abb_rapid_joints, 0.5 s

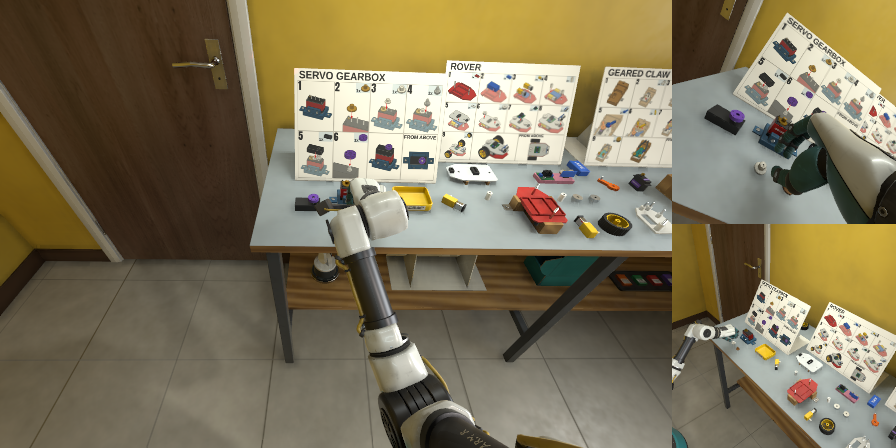R joints 28 5 102 -11 -67 22, 621 -300 859, 38 -4 -92, 86 -35 37, 18, tips 15 30 124, 24 63 125, 6 63 125, -9 40 65, -22 40 59. Torso joints 253. Base. Head -22 38. Camera 128 -36 1353, 65 -29 -70, -37 -93 4
MoveAbsJ [28.3,5.2,101.9,-10.7,-66.6,22.3], vmax, fine, tool0;
g_MoveTo 17.9;
Set_thumb [14.7,30.1,124.2];
Set_index [23.9,62.7,124.9];
Set_middle [6.0,63.2,125.2];
Set_ring [-9.5,40.0,65.5];
Set_little [-21.7,39.5,59.2];
Set_torso [252.5];
Set_base [0.0,0.0,0.0];
Set_head [-22.1,38.1];

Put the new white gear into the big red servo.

MoveAbsJ [39.3,3.5,89.9,-10.7,-81.1,17.4], vmax, fine, tool0;
g_MoveTo 17.7;
Set_thumb [14.8,30.0,124.2];
Set_index [23.9,62.4,124.9];
Set_middle [6.0,63.1,125.2];
Set_little [-21.4,39.6,58.7];
